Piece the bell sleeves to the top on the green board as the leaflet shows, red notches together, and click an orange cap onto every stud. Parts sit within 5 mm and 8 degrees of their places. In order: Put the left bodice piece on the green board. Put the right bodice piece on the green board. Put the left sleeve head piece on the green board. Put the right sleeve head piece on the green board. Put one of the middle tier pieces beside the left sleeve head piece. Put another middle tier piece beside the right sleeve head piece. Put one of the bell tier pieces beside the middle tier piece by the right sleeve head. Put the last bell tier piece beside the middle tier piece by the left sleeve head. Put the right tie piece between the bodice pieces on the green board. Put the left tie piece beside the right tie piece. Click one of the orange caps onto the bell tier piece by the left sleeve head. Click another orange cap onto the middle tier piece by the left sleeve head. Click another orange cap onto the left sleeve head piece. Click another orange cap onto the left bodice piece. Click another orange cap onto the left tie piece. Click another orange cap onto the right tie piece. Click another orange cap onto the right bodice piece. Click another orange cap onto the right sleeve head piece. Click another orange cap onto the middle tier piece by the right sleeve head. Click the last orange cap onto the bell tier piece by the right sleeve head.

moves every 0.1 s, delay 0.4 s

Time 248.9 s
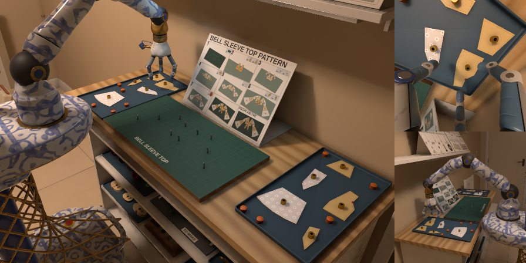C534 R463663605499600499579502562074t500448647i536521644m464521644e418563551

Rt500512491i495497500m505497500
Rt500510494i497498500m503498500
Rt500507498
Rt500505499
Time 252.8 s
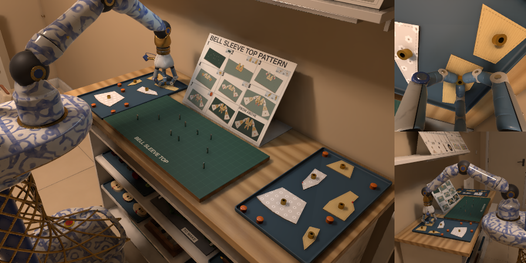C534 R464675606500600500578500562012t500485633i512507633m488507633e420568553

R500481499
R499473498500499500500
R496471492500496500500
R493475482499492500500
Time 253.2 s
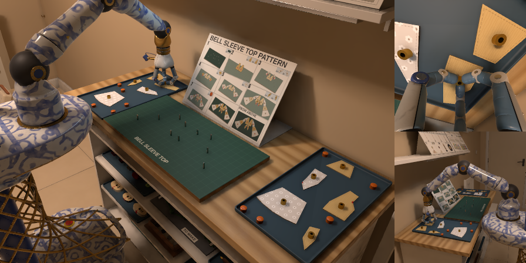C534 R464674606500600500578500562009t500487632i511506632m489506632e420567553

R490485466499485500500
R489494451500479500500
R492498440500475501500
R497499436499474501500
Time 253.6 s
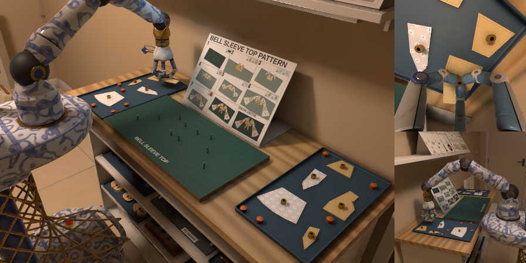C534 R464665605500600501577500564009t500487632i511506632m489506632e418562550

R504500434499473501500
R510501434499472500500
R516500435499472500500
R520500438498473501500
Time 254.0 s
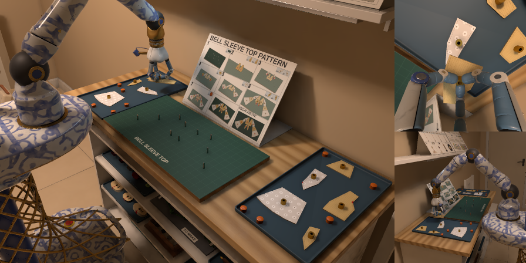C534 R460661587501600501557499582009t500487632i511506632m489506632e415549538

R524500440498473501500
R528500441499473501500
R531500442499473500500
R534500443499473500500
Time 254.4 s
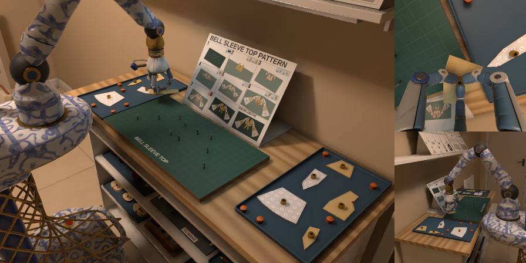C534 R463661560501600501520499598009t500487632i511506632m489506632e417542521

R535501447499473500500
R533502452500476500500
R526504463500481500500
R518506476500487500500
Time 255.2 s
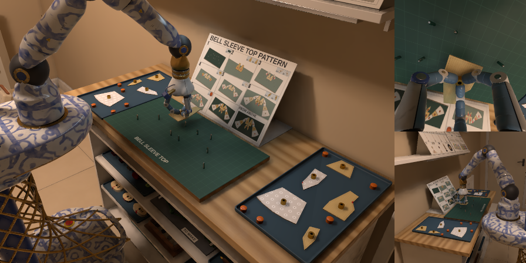C534 R488662514499600501448499585009t500487632i511506632m489506632e429548494

hold
R499502501500502500500
R499504502500504500500
R499504501500504500500
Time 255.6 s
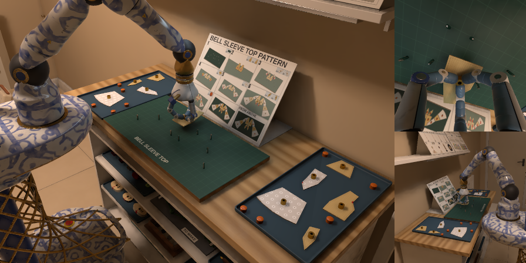C534 R490664512500600500445500583009t500487632i511506632m489506632e430548493

R500504500
R500504500
R500505500
R500506500i492497495m508494494
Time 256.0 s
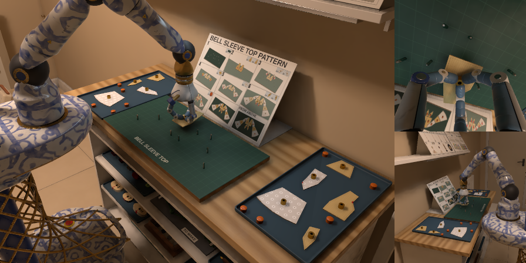C534 R490665513500600500448500585009t500487632i511506632m489506632e431549494

R500507500
R500509500
R500510500
R500509500
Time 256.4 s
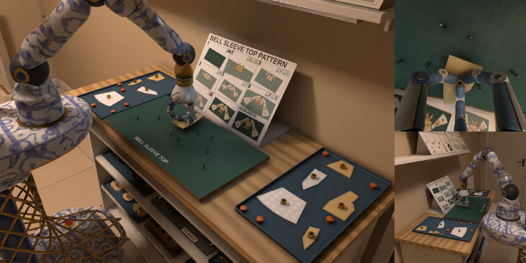C534 R489667513500600500448500586009t500487632i511506632m489506632e431549494

R500507500
hold
hold
Rt500504498i494498497m506496496
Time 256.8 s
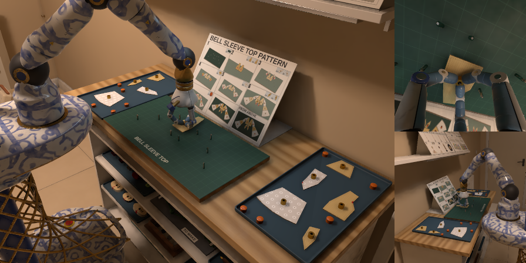C534 R490671513500600500448500586009t500487632i510506632m489506632e433551494

Rt500501499i498499499m502498499
R500500500t500499500i501500500m499500500
Rt500499500i501501500m499501500
Rt500498500i502501500m499501500
Rt500497500i502501500m498501500
Rt500494500i506503500m495503500
Ri506503500m493504500
Rm493504500
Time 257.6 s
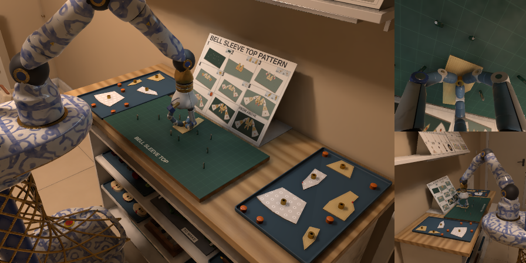C534 R490672513500600500448500586012t500485632i512507632m487507632e434552494

Ri502502501m497502501
R500499500m500500501
R500495500
R500488500
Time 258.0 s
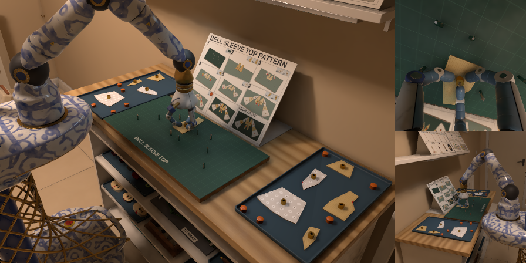C534 R490672513500600500448500586025t500479632i518510632m481510632e434552494

R500478500t500500501
R499472500
R499474500
R500482500
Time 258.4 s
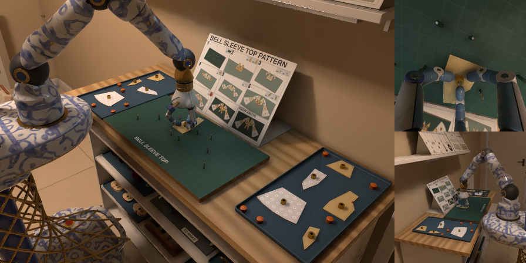C534 R490669513500600500448500586027t500479632i518511633m481511633e433551494

R500491500
hold
hold
hold
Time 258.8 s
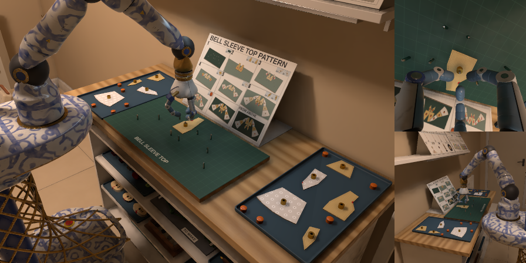C534 R489660513500600500448500586026t500479633i518511633m481511633e428546494

hold
B500498500
B501494500
B501487500
B501480500
B500472500
B501466500
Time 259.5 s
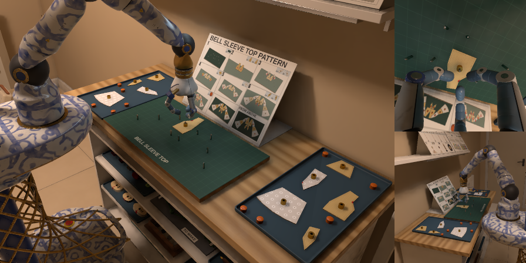C534 R489659513500600500448500586026t500479633i518511633m481511633e428546494

B501460500
B501456500
B501451501
B501447501
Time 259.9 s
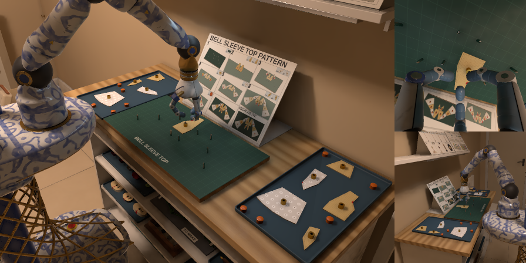C534 R495659507500600500448500586026t500479633i518511633m481511633e433546488

R501500500 B502444500
B502442500
B502440500
B501440501
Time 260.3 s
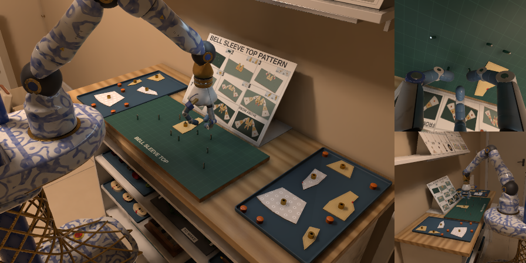C534 R507659494500600500448500586026t500479633i518511633m481511633e445546474

B501439501
B501442500
B502444500
B502448500
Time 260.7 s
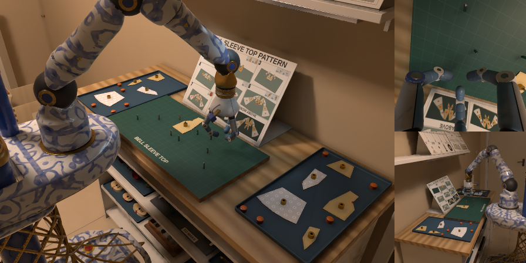C534 R523659476500600500448500585026t500479633i518511633m481511633e461546457

B501450501
B501456500
B501462500
B501468500
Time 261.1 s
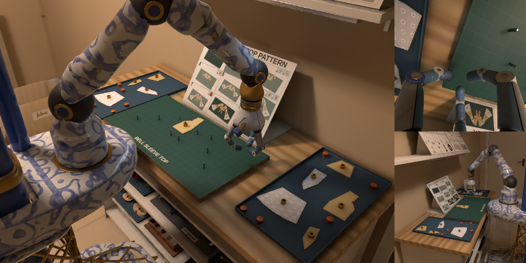C534 R539659458500600500448500585026t500479633i518511633m481511633e477546439

B501474500
B501480500
B500488500
hold
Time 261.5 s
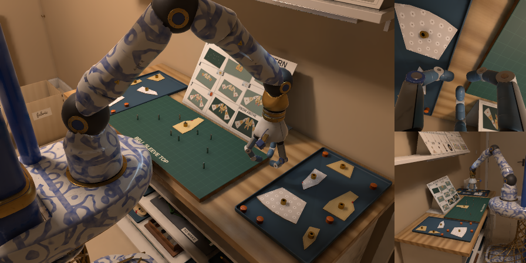C534 R553659443500600500448500585026t500479633i518511633m481511633e492546422

hold
hold
hold
hold
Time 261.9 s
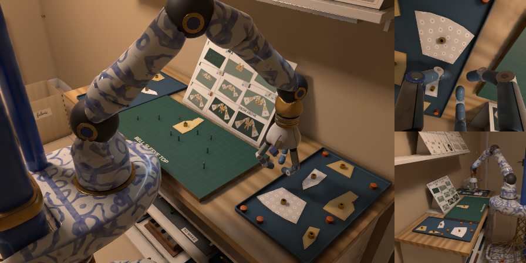C534 R558659438500600500448500585026t500479633i518511633m481511633e496546418

hold
R504500498500501500500
R509500495500503500500
R523500487500508500500
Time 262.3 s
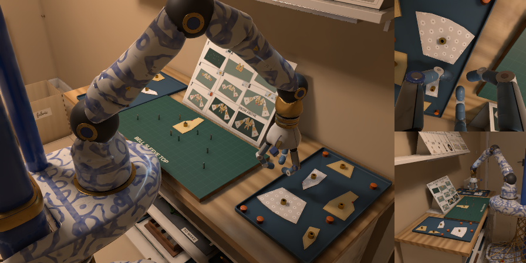C534 R557659438500600500448500585026t500479633i518511633m481511633e496546418

R537500480500513500500
R550500473500518500500
R557500470500520499500
R558502468500520499500
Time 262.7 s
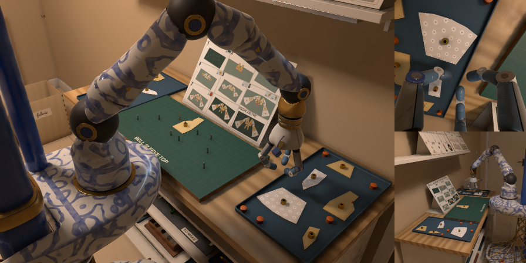C534 R562659435500600500453500588026t500479633i518511633m481511633e498548417

R556506470500519499500
R544511476500516499500
R531515484499511498500
R517513492499506498500
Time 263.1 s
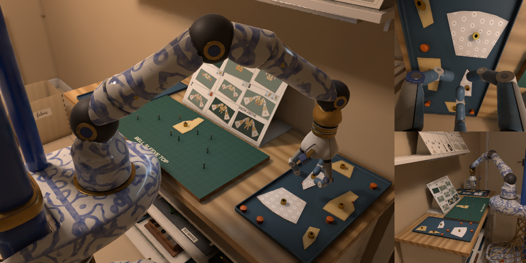C534 R584659423499600500478499597026t500479633i518511633m481511633e510563415

R507509497
hold
hold
hold
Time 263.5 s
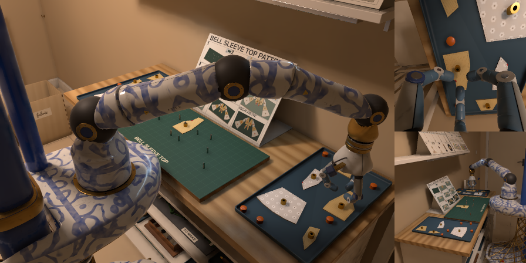C534 R597664415499600500494500600026t500479633i518511633m481511633e518579414

R499502500
R499505500
R498508499
R498511499
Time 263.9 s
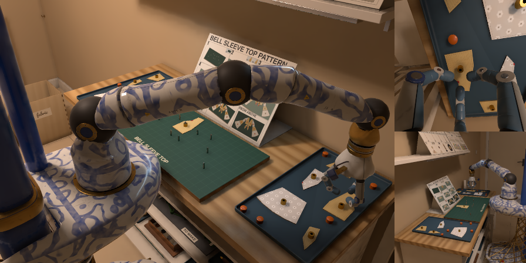C534 R598665415500600500495500600026t500479633i518511633m481511633e519582414

R499513500
R500513500
R500512500
R500510500
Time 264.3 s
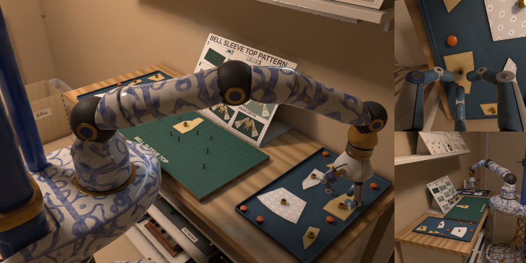C534 R597668415500600500495500600026t500479633i518511633m481511633e519582414

R500507500
R500505500
hold
hold
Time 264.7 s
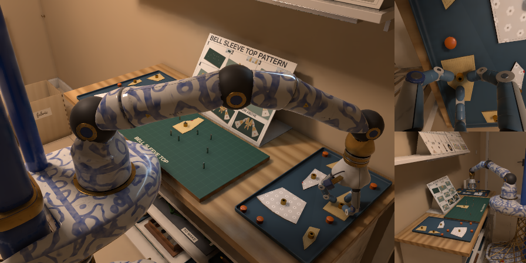C534 R597674415500600500495500600026t500479633i518511633m481511633e520585414

hold
Rt500505500i496497500m505498500
hold
Rt500505500i495497500m505497500
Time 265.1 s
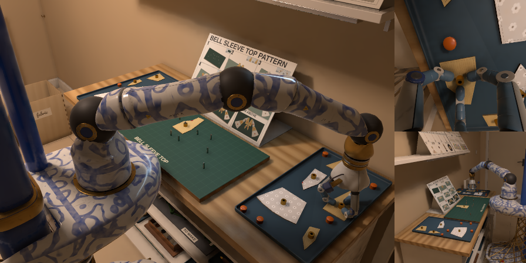C534 R597675415500600500495500600026t500479633i518511633m481511633e520585414

Rt500504500i495497500m505497500
Rt500504500i495498500m505497500
Rt500504500i495497500m505497500
Rt500501499i498499498m502499498
Rt500503497i495497495m505497495
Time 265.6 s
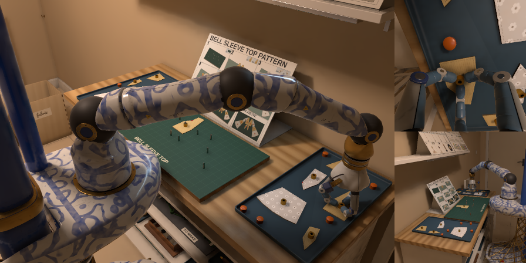C534 R597675415500600500495500600014t500485633i513507633m487508633e520585414

Rt500505495i491495492m509495492
Rt500506495
R500497500t500505496
R500492500t500505497
R499483501
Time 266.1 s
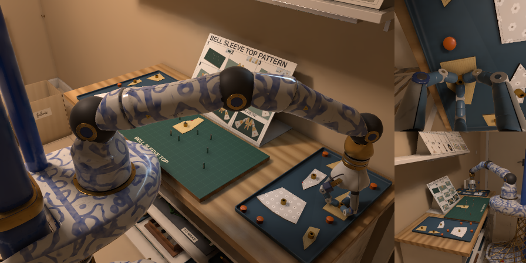C534 R597675415500600500495500600010t500486632i511506632m489506632e520585414

R499473501
R494469505500501500500
R485472512
R473479523
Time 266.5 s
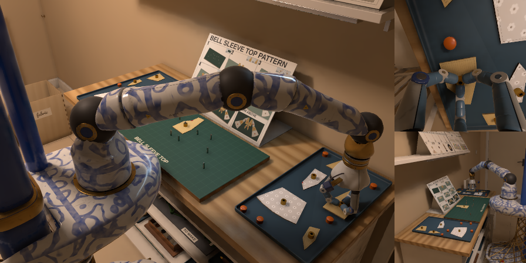C534 R597674415500600500495500600009t500487631i511506632m489506632e520584414

R460489534
R451497542500501501500
R448499545
R448500545501501501500
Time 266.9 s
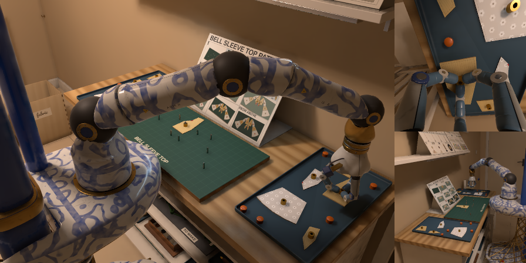C534 R594663417501600500496500600009t500487631i511506632m489506632e516575415

R447500546501501501500
R446500547
R446500547500501501500
R446500546
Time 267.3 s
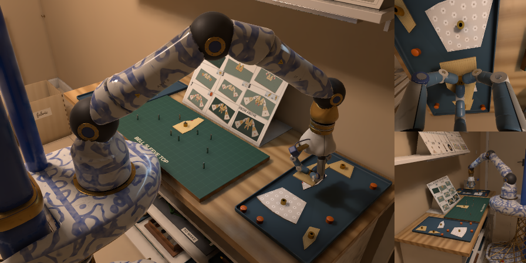C534 R574660436501600499497501600009t500487631i511506632m489506632e503553423

R447499546500501501500
R447500547
R448500547501501501500
R447500547
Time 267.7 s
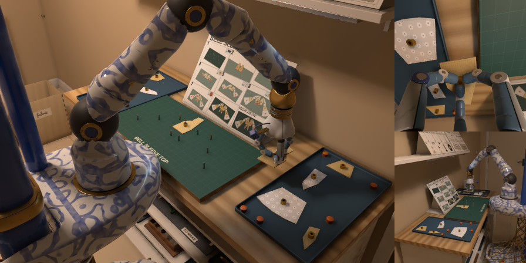C534 R554660453501600500498500600009t500487631i511506632m489506632e494545430

R447499546500501501500
R448500545500501501500
R449501545
R455504539
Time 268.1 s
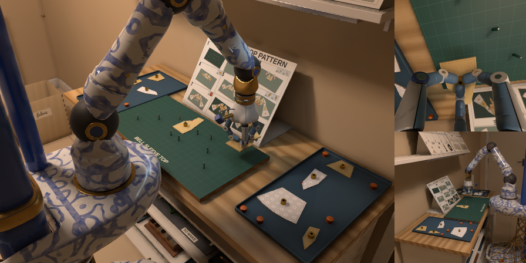C534 R532660472501600500499500600009t500487631i511506632m489506632e484539439

R467507529
R480509518501501500500
R490508509
R497505503
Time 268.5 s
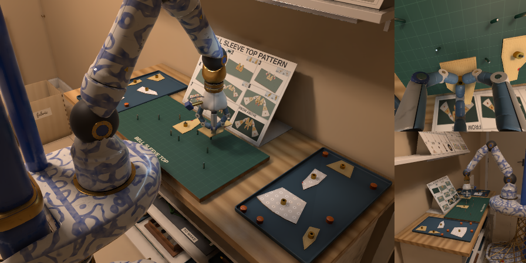C534 R510660491500600500501500600009t500487631i511506632m489506632e475537448

hold
hold
Ri491495494m509497495
hold
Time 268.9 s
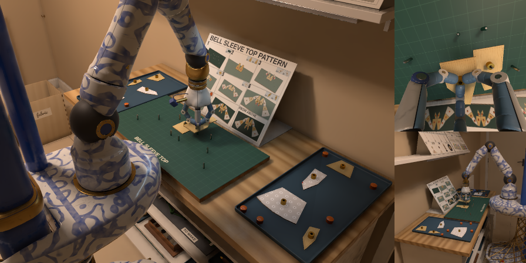C534 R500664500501600500502500600009t500487631i511506632m489506632e473539454

R500500499
R500502497500498501500
R499503497
R500504498
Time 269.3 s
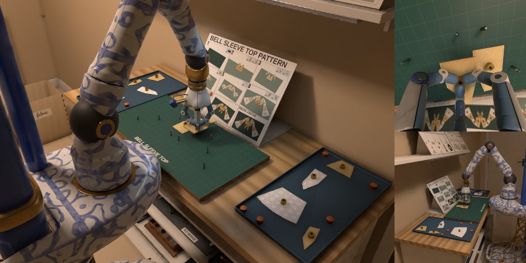C534 R500664500500600500501500600009t500487631i511506632m489506632e473539454

R499504500
R500504500
R500505500
R500507500
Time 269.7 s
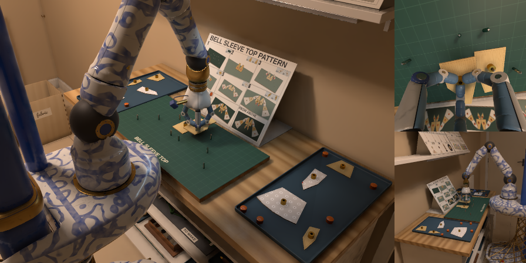C534 R500665499500600500500500600009t500487631i511506632m489506632e474539454

R500508500
R500509500
R500509500
R500508500
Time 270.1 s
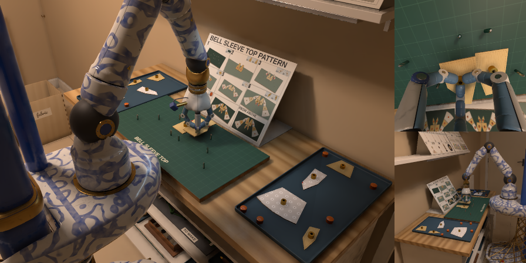C534 R500667499499600500500500600009t500487631i511506632m489506632e475540455

R500506499
hold
Rt500504498m509496494
hold
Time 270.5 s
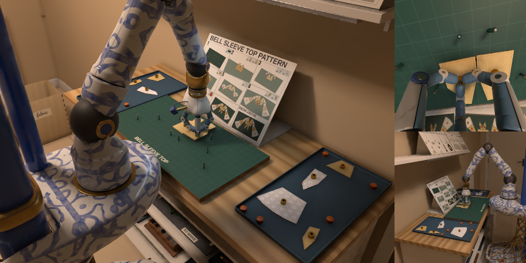C534 R500671499499600500500500600009t500487631i511506632m489506632e477542457

R500501500
Rt500502499i495497497m505498497
R500500500t500500499i499500500m501500500
Rt500499500i501501500m499501500
Rt500498500i501501500m499501500
Rt500498500i502501500m498501500
Rt500497500i502501500m498501500
Rt500495500i506504500m493504500
Ri506504500
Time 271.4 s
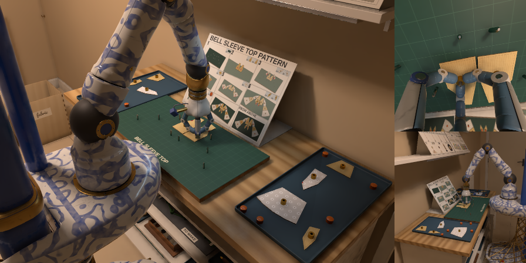C534 R500672499499600500500500600014t500485632i513507632m488507632e477542457

Rt500497501i504503501
Rt500498501m498501501
R500497500
R500493500
R500486500
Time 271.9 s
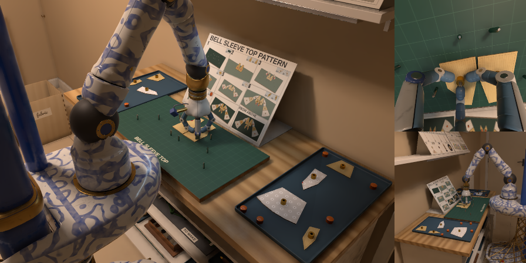C534 R500672499500600500500500600026t500480632i518511632m482511632e477542457

R500478499
R505475497499501500500
R511479493499502500500
R523487486500506500500
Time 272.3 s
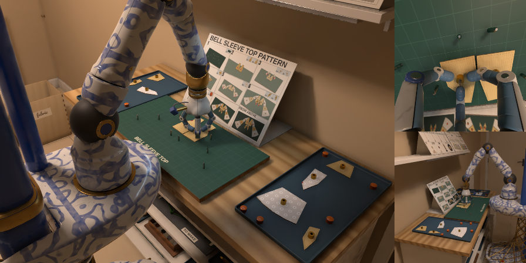C534 R500669499500600500500500600027t500479633i519511633m481511633e476541456

R537494477500510500500
R548499471500512500500
R554501467500513500500
R555500466500514500500
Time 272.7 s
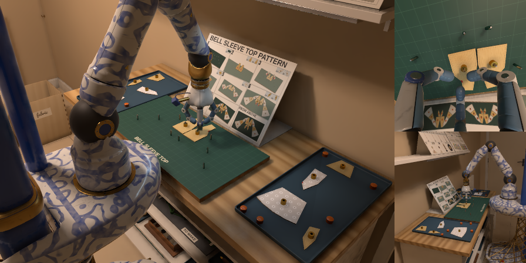C534 R505660496500600500504500600027t500479633i519511633m481511633e474537450

R556500465500514499500
R556500466499514499500
R556500466499514499500
R556500466500514499500
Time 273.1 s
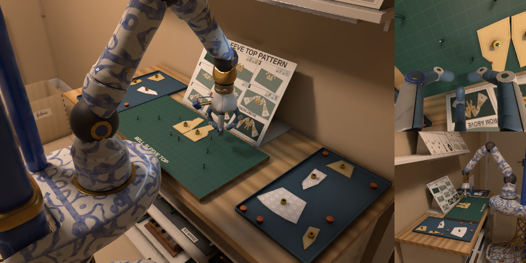C534 R526660483499600500522500597027t500479633i519511633m481511633e482540445

R556499465500514499500
R555499466500514499500
R555500466500514499500
R554501467500514499500
